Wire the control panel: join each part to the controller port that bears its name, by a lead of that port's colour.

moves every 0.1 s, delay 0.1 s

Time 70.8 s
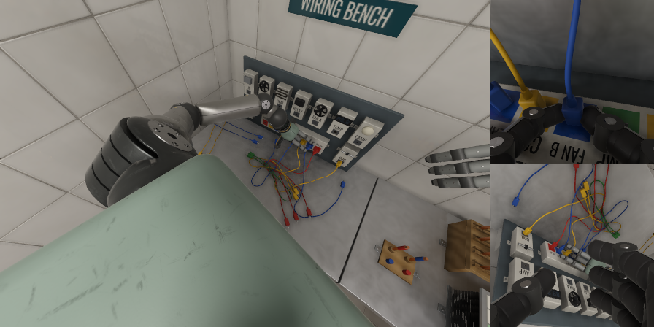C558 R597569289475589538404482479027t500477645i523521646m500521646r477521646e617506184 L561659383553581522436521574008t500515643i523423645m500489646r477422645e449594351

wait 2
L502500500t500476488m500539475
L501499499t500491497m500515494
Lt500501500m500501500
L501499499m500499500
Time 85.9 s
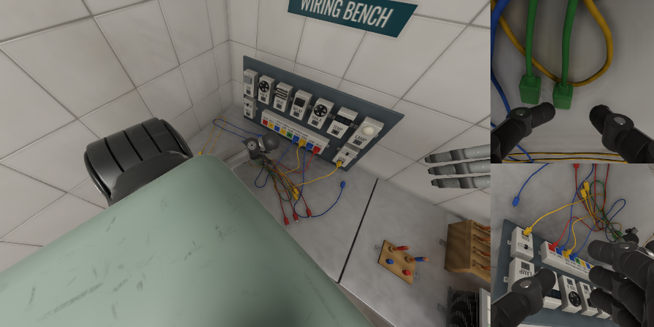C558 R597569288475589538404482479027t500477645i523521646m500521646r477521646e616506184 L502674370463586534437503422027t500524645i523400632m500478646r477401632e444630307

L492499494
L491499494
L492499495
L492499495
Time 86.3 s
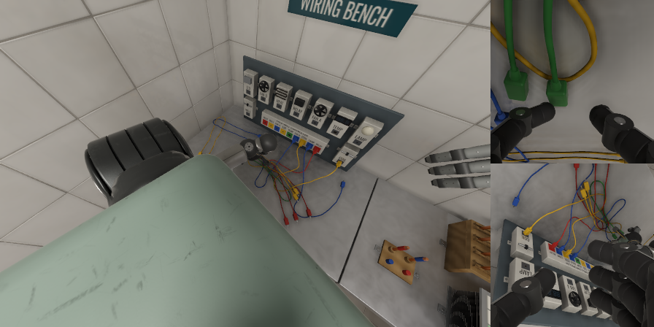C558 R597569288475589538404482479027t500477645i523521646m500521646r477521646e616506184 L498674367463587534437503422028t500524645i523400632m500478646r477401632e440630304

L492499495
L492500495
L492499495
L492497495
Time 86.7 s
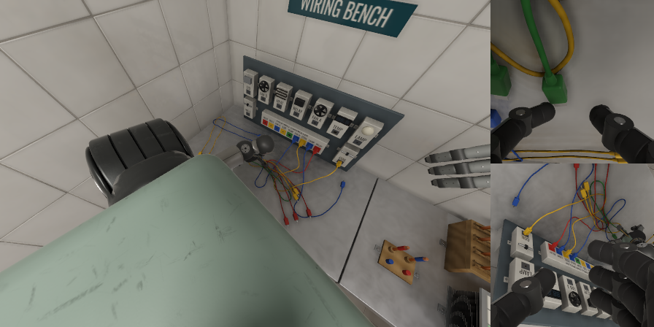C558 R597569288475589538404482479027t500477645i523521646m500521646r477521646e616506184 L495674366463587534437503422028t500524645i523400632m500478646r477401632e437629302

L495491496
L499483498499501499500
L503483499497506497500
L507488499495511495500
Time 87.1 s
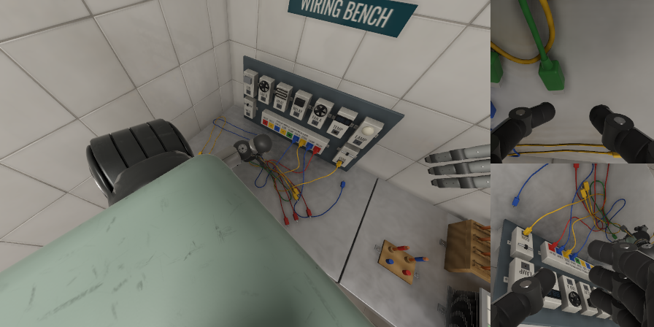C558 R597569288475589538404482479027t500477645i523521646m500521646r477521646e616506184 L494669365465588533436503424028t500524645i523400632m500478646r477401632e438630299

L507490499494513494500
L506491499494512494500
L505493499495510495500
L504495500496507497500
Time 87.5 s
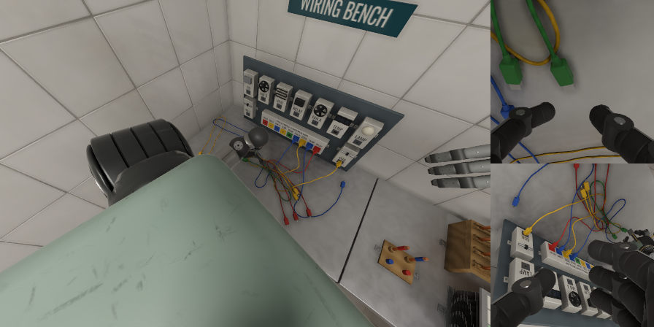C558 R597569288475589538404482479027t500477645i523521646m500521646r477521646e616506184 L497665365479593531423503436028t500524645i523400632m500478646r477401632e444634290

L501497500498504499500
hold
hold
hold
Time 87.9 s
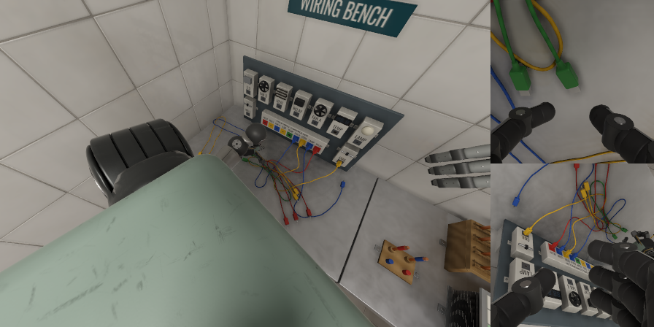C558 R597569288475589538404482479027t500477645i523521646m500521646r477521646e616506184 L498665365482594529420503440028t500524645i523400632m500478646r477401632e446635288

L506500503502503500500
L513501508503507501500
L519501514505511503500
L523502517506513503500
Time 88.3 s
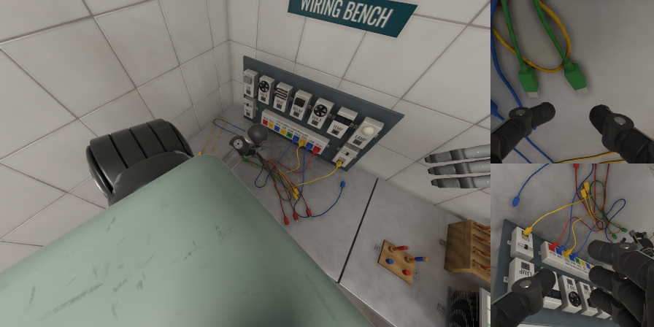C558 R597569288475589538404482479027t500477645i523521646m500521646r477521646e616506184 L502665367483593533416504446028t500524645i523400632m500478646r477401632e445634294

L521502515506512503500
L515501511504509501500
L507500505502505500500
hold
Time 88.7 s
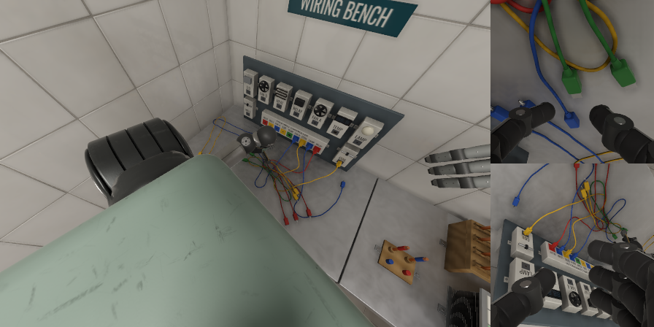C558 R597569288475589538404482479027t500477645i523521646m500521646r477521646e616506184 L510666373485589542409503459028t500524645i523400632m500478646r477401632e445632301

L499499499
hold
hold
hold
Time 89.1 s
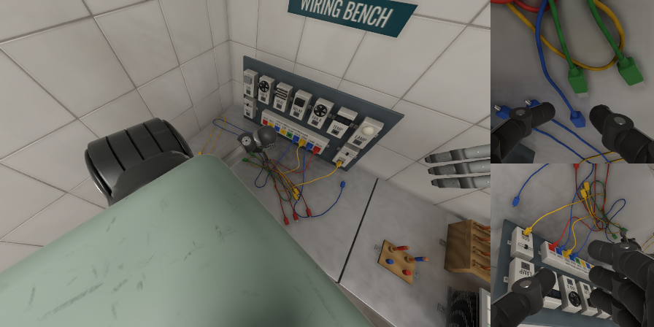C558 R597569288475589538404482479027t500477645i523521646m500521646r477521646e616506184 L510666374485589543408504461028t500524645i523400632m500478646r477401632e445632301

L499505501501501500500
L498512503
L497518504500501501500
L497520504
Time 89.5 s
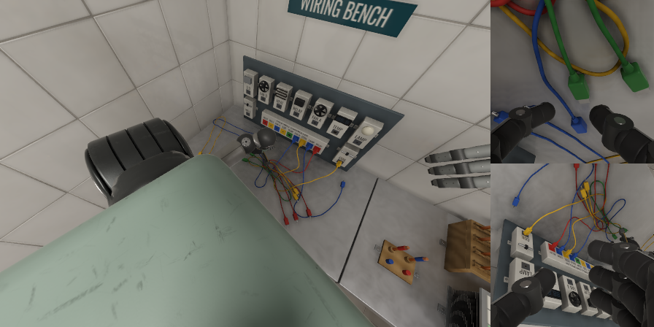C558 R597569288475589538404482479027t500477645i523521646m500521646r477521646e616506184 L510671375485589543408503462028t500524645i523400632m500478646r477401632e442631303

L498517502
L498513500t500499500m500501500r500496497
L499507499t500495500m500504500
L500503499
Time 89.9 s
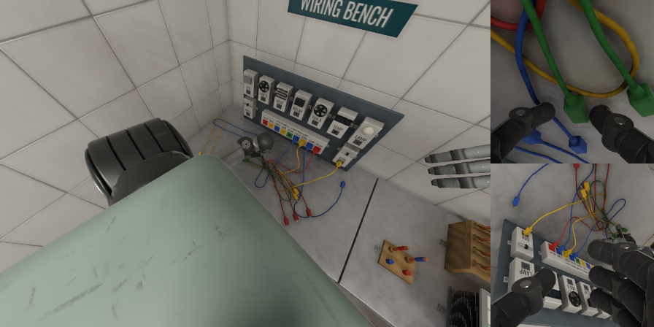C558 R597569288475589538404482479027t500477645i523521646m500521646r477521646e616506184 L509677376485589543408503462026t500523645i523400632m500479646r477399631e441630305

Lm500504500
Lt500495500m500504500
Lt500495500m500504500
Lm500504500
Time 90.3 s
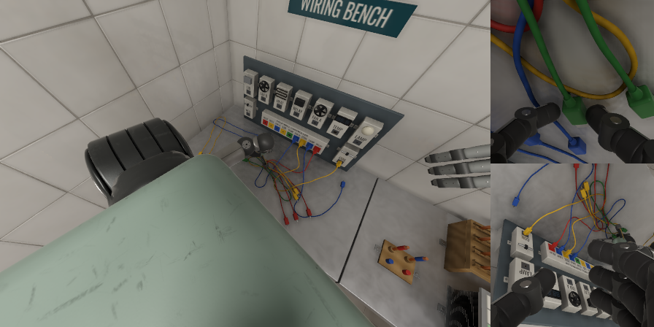C558 R597569289475589538404482479027t500477645i523521646m500521646r477521646e616507184 L509677376485589543408503462018t500520645i523400632m500484646r477397629e441630306

L500501500t500495500m500504500
L500500500t500495500m500504500
L500498500t500493497i500498498m500510496r500501501
L500495499t500480491i500501500m500529484r500504503
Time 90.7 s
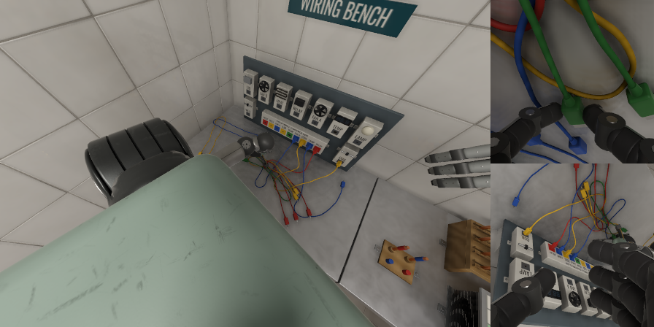C558 R597569289475589538404482479027t500477645i523521646m500521646r477521646e616506184 L509677376485589543408503462014t500517645i523400632m500485647r477397629e441630305

L499490499t500471483i500503503m500543470r500506505
L499485499t500476487i500506505m500535478r500506505
L500483498t500481491i500507505m500527486r500506505
L500483499t500485493i500507505m500523489r500506505
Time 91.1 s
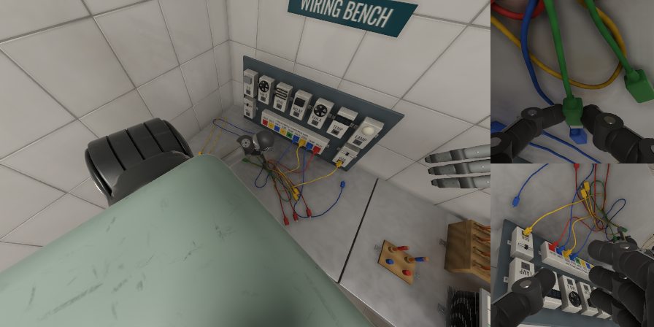C558 R597569288475589538404482479027t500477645i523521646m500521646r477521646e616506184 L509672376485589543408503462009t500515644i523405636m500488645r477403634e442630304

L500489499r500507505
Li500504503r500507505
hold
Li500501501r500505503
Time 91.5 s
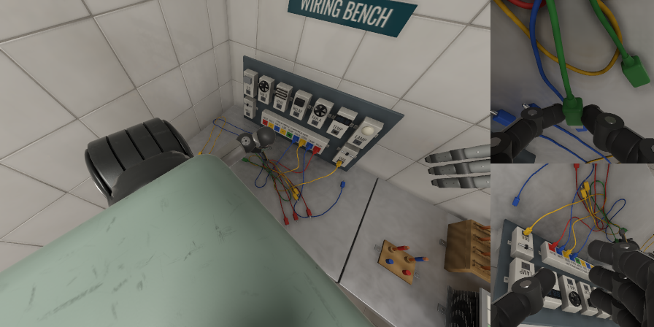C558 R597569288475589538404482479027t500477645i523521646m500521646r477521646e616506184 L509669376485589543408503462010t500516644i523412641m500488645r477411640e443631303

hold
hold
L500498499502504499500i500499499r500502501
L501497499504509499500
L503495499506514498500r500502501
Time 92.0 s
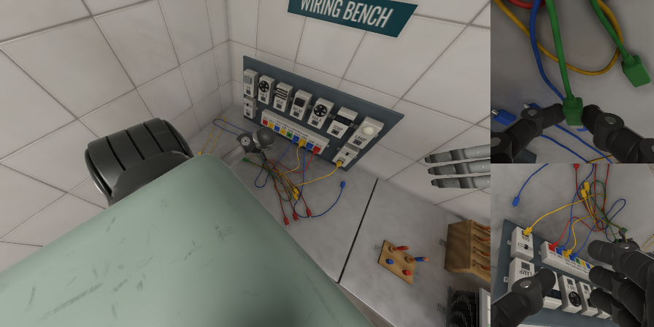C558 R597569288475589538404482479027t500477645i523521646m500521646r477521646e616506184 L510669376487589545407504464010t500516644i523413641m500488645r477415642e442631303

L504494500507519496500
L505492500509523495500r500502501
L507491499509526494500
L511490499507529494500t500483492m500526487r500502501e464474515
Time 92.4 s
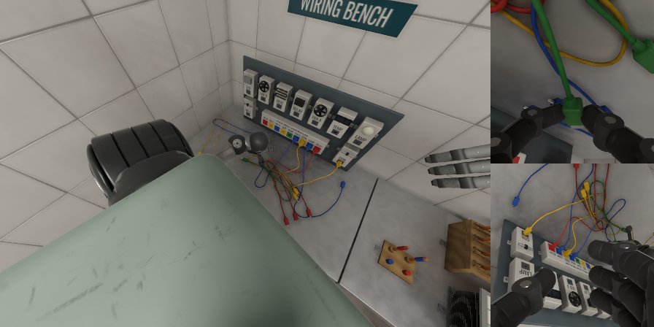C558 R597569288475589538404482479027t500477645i523521646m500521646r477521646e616506184 L512666376508582556401512496010t500516644i523416643m500488645r477417643e425622307

L517489500505531495500t500479490m500530483r500502501e477480513
L526488500502531498500t500476488m500535479e499493514
L533488500499530502500t500473485m500539474r500502501e521502522
L539487500497529507500t500470482m500542470e542503537
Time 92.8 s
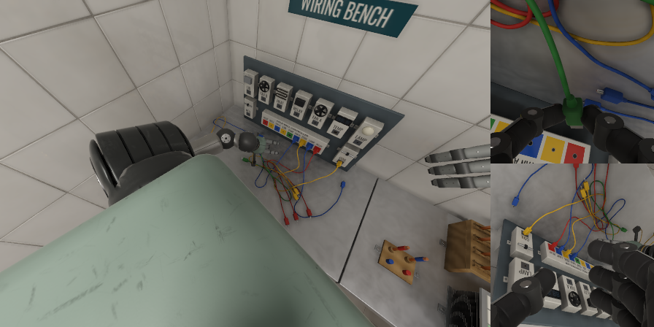C558 R597569289475589538404482479027t500477645i523521646m500521646r477521646e617506184 L522661376536578550410516541009t500516644i523416643m500488645r477418644e423617314

L543487501496527511500t500467480m500545466e557499547
L543489504497522512500e560492548
L539492507499518510500r500501500e551483544
L528497509500512507500e534480534
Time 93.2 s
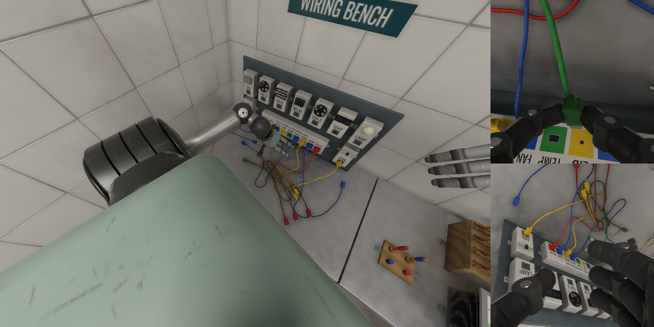C558 R597569288475589538404482479027t500477645i523521646m500521646r477521646e616506184 L538658376540585534427507568009t500515644i523416643m500488645r477419644e440616329

L516501510500505503500e518484521
L507501506t500469482m500543468r500502501e509491510
L501499502500500500500t500472485m500540473r500503501
Lt500477489i500498498m500533480r500505502
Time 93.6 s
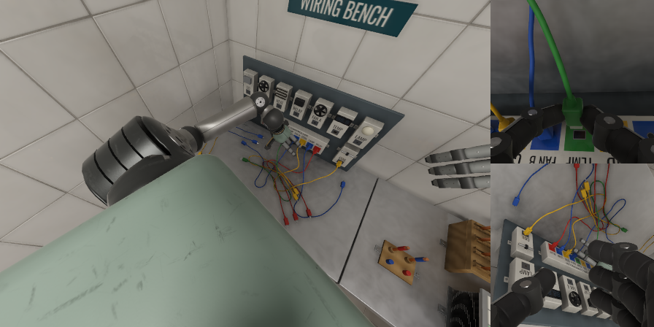C558 R597569288475589538404482479027t500477645i523521646m500521646r477521646e616506183 L547658380538588530435502576009t500515644i523416643m500488645r477421645e449609339

Lt500483493i500498499m500526487r500505502
Lt500485494i500497498m500523489r500502501
L501500500i500495497
L502499502r500498499
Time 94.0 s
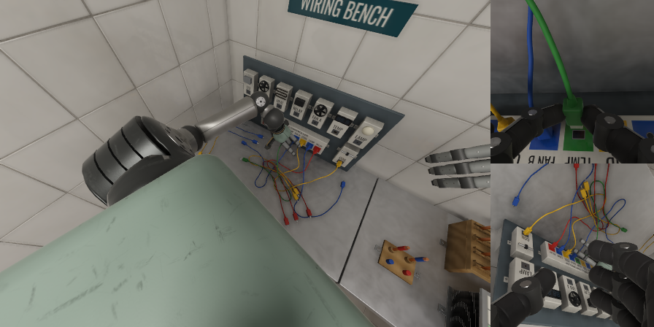C558 R597569288475589538404482479027t500477645i523521646m500521646r477521646e616506183 L547658380537588530435502576010t500516644i523416643m500488645r477425646e449609339

L503499503500501499500
L503499503
L502500503
L503499503
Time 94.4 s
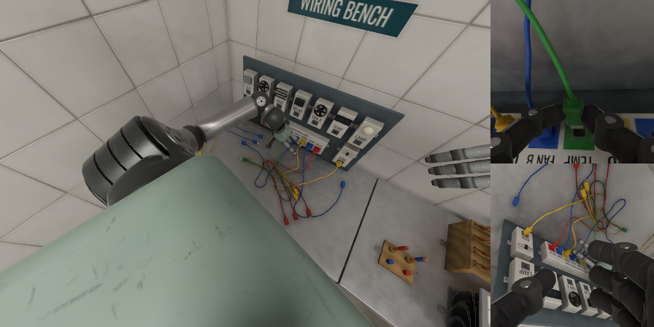C558 R597569288475589538404482479027t500477645i523521646m500521646r477521646e616506183 L548658382538588529435503576010t500516644i523413641m500488646r477424646e450609339

L503499503
L503499503
L503499503
L503499503
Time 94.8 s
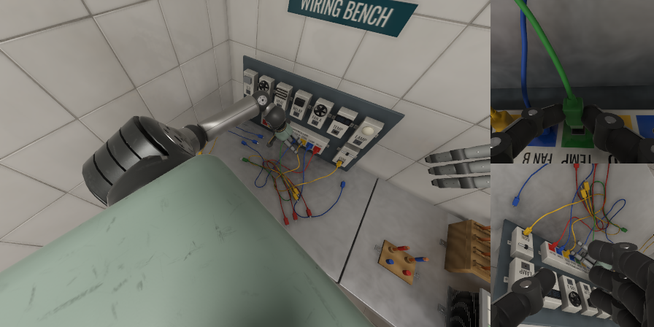C558 R597569288475589538404482479027t500477645i523521646m500521646r477521646e616506183 L550658384538588529435503576010t500516644i523413641m500488646r477424646e452609340

L503499503
L503499504
L503498504
L503498503
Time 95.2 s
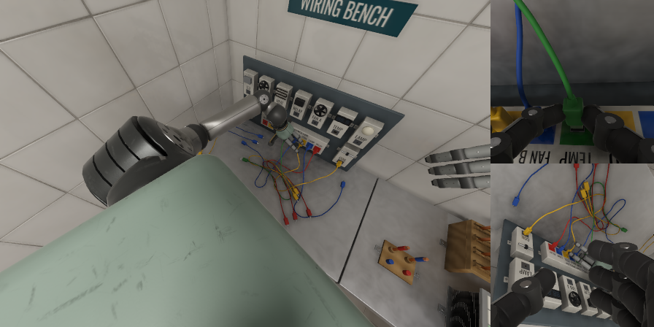C558 R597569288475589538404482479027t500477645i523521646m500521646r477521646e616506183 L551658386538588529436503576010t500516644i523412641m500488646r477424646e454609341

L503499504500500500500t500480491i500499499m500528485r500499500
L504500505t500477489m500533481
L505500506t500474486m500537476
L506500507t500471484m500541472
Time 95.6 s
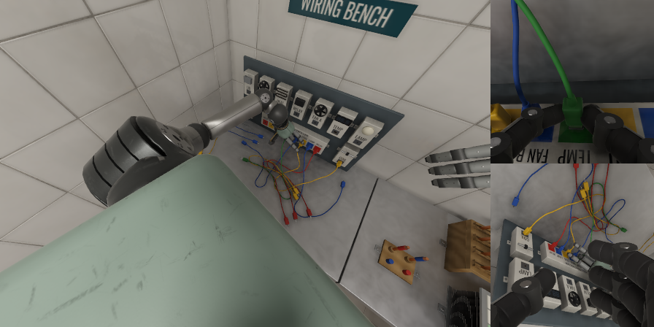C558 R597569288475589538404482479027t500477645i523521646m500521646r477521646e616506184 L552658387538588528436503577009t500515644i523414642m500488645r477422645e456608342

L506500507t500468481m500544467
L506499508t500468480m500546465
L507500509
L509501510
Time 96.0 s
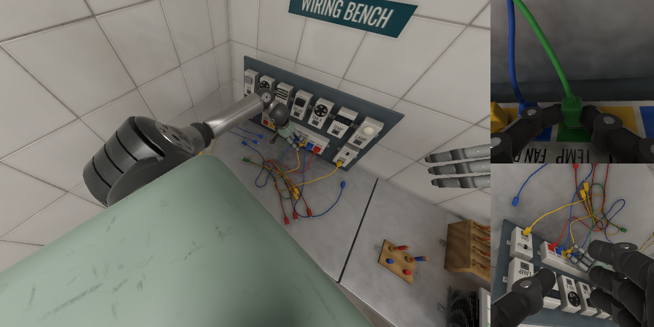C558 R598569289475589538404483479027t500477645i523521646m500521646r477521646e617507185 L553658389538588528436503577009t500514643i523414642m500488645r477422645e458608343

L510501512
L501501501500500500500
hold
hold
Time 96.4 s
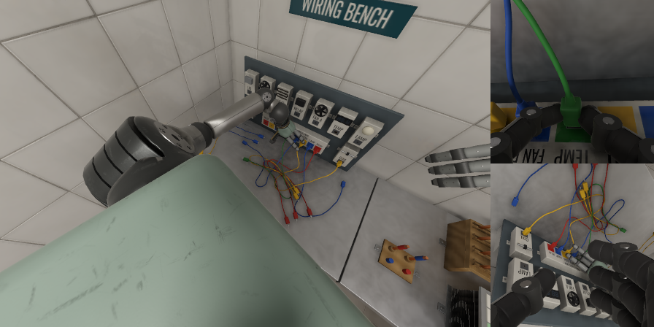C558 R598569289475589538404482479027t500477645i523521646m500521646r477521646e617507185 L553659389538588528437503577008t500513643i523414642m500487645r477422645e457608343

hold
hold
hold
L503501501
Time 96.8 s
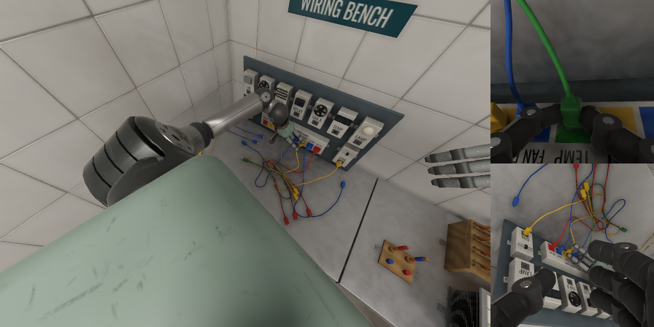C558 R597569289475589538404482479027t500477645i523521646m500521646r477521646e617507184 L553659388538588527437503577008t500513643i523414642m500487645r477422645e457608342

hold
hold
L502501500
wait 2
L501501499t500473486i500498499m500541472r500502500
L500501498t500479490i500499499m500535479r500503501
L500501498t500484493m500527486r500504501
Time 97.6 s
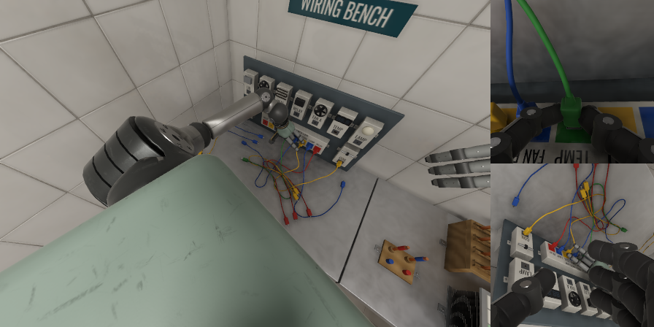C558 R597569289475589538404482479027t500477645i523521646m500521646r477521646e616506184 L552658388538588528436503577009t500514643i523414642m500487646r477423645e456608342

L500501498t500489496m500519492
Lt500492498i500503502m500514495r500501501
Lt500494498i500504502m500511496r500499500
L499502497t500495499m500509497
L498503496t500495499i500501500m500508497r500498499
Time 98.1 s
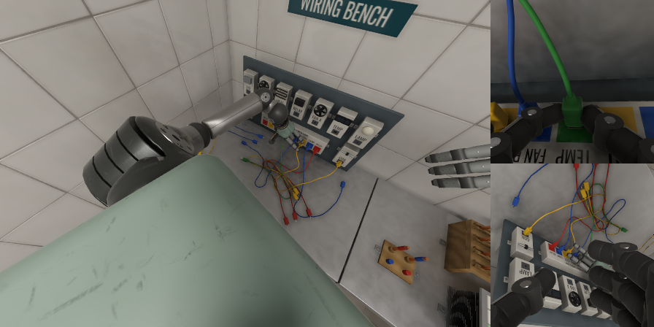C558 R597569288475589538404482479027t500477645i523521646m500521646r477521646e616506184 L552658388538588528436503577011t500516644i523414642m500487646r477425646e455608342

L498503496t500496499i500501500m500507498r500496498
L497503495i500502501m500506498r500494497
L496503495t500496499i500502501r500493497
L496504494i500500499m500506498r500493497
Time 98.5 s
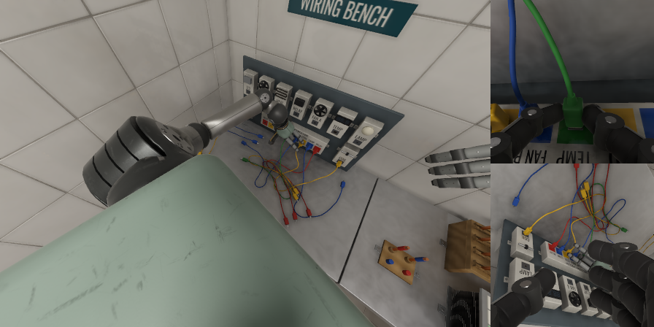C558 R597569288475589538404482479027t500477645i523521646m500521646r477521646e616506183 L551659387538588528436503577012t500516645i523415642m500487647r477421644e454608341

L496503494i500498499m500505498r500494497
L496503494t500496499i500497498r500495497
Li500497498r500496497
Li500498499r500496498
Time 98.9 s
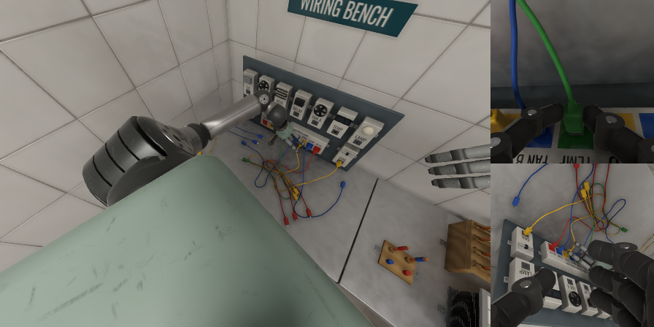C558 R597569288475589538404482479027t500477645i523521646m500521646r477521646e616506183 L551659386538588528436503577012t500517645i523413641m500487646r477415642e453608341

Li500498499r500497498
Li500498499
Lt500493497i500498499m500509496r500498499
L498500497t500482492m500525487
L499499498t500471484i500501501m500540473r500501501
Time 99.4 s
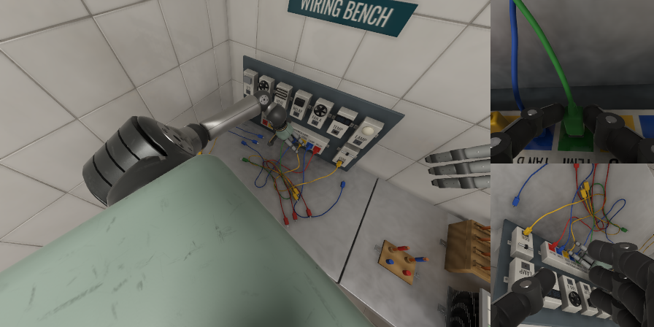C558 R597569288475589538404482479027t500477645i523521646m500521646r477521646e616506183 L551659386538588528436503577011t500516645i523410638m500487646r477409638e453608340

Lt500466479i500505503m500547464r500505503
Lt500466479i500506503m500546464
Li500505503r500506503
L499499497i500506503r500506503
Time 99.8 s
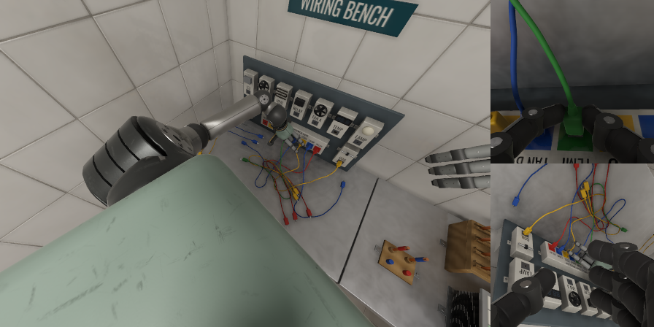C558 R597569288475589538404482479027t500477645i523521646m500521646r477521646e616506183 L551659386538588528436503577009t500515644i523414641m500488645r477413641e454608341

Li500506503r500506503
Lr500506503
Li500505502r500506503
hold
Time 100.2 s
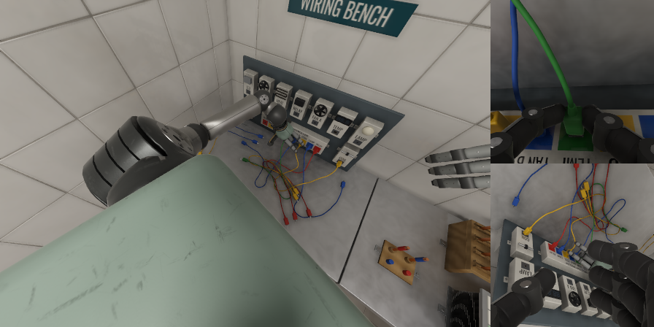C558 R597569288475589538404482479027t500477645i523521646m500521646r477521646e616506183 L551659386538588528436503577009t500515644i523418643m500488645r477416642e454608341

hold
hold
L499499498499500501500
L501498499496499502500
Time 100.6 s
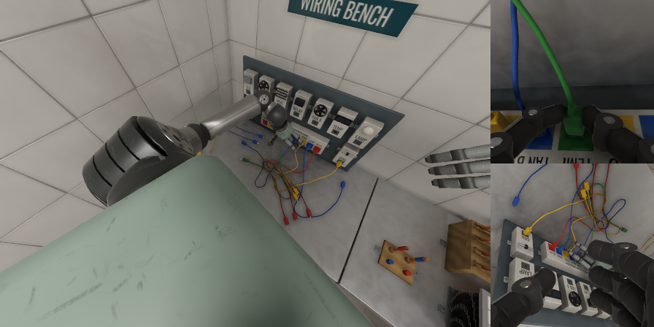C558 R597569288475589538404482479027t500477645i523521646m500521646r477521646e616506183 L551659386538589527436504577009t500515644i523420644m500488645r477417642e454608341

L502496501492497503500e520489512
L503495502492496503500t500471484i500504502m500541472r500507503e520484515
L504496503495498502500i500503502m500541471e514487511
L505497505t500469481i500502501m500544466r500503501e508491507
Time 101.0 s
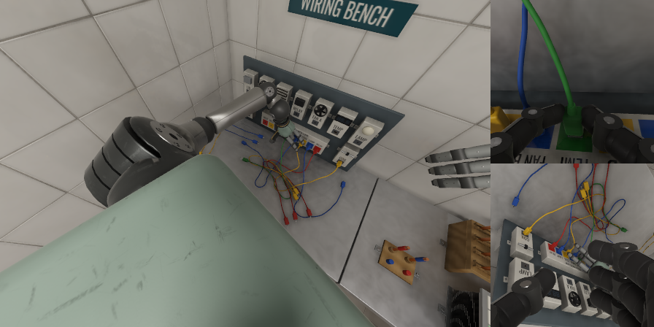C558 R597569288475589538404482479027t500477645i523521646m500521646r477521646e616506184 L551659386533592519433508574009t500515644i523422645m500488646r477422645e460604346

L505498506t500467480m500546464r500501500e505493506
L507498507e505494505
L508499509r500499500
L509498510
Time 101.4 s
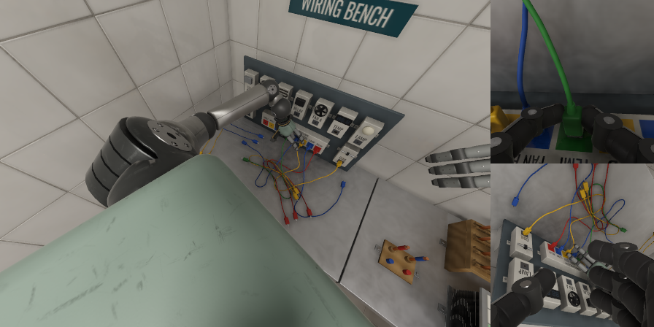C558 R597569289475589538404483479027t500477645i523521646m500521646r477521646e617506185 L552659387532593518434509574008t500514643i523422645m500488645r477422645e462602348

L510497511
L511497512
L512497513
L511498512
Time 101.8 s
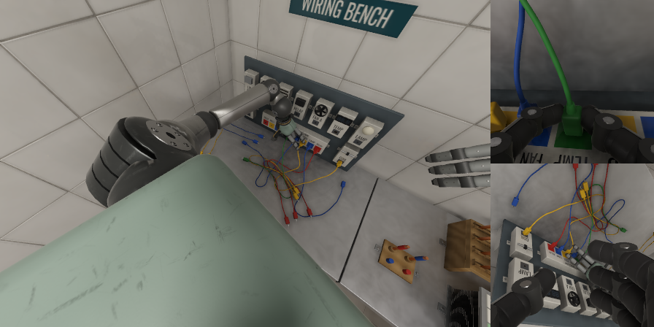C558 R598569289475589538404483479027t500477645i523521646m500521646r477521646e617507185 L553659389532593518434509575008t500514643i523422645m500488646r477421645e464601349

L512498514
L501501501500500500500
hold
hold
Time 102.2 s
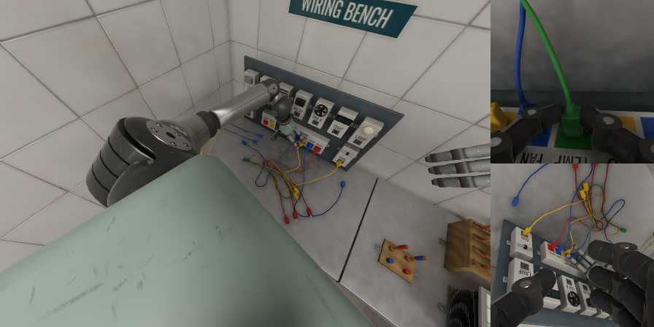C558 R598569289475589538404483479027t500477645i523521646m500521646r477521646e617507185 L553659389532593517434509575008t500514643i523422645m500487646r477421645e463601349

hold
hold
hold
L503500502t500469481i500500501
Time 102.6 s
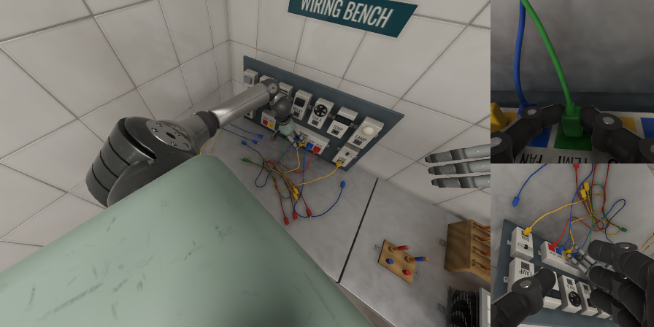C558 R597569289475589538404482479027t500477645i523521646m500521646r477521646e617506184 L552659388532593517434509575008t500514643i523422645m500487646r477421645e462601348

L502500501t500477488i500494497m500537476r500495498e501496503
L501499500t500493497i500484491m500514493r500491495e499493505
Lt500506501i500483490m500496500r500480488e499493504
L501498499t500508502i500479485m500493501r500485491
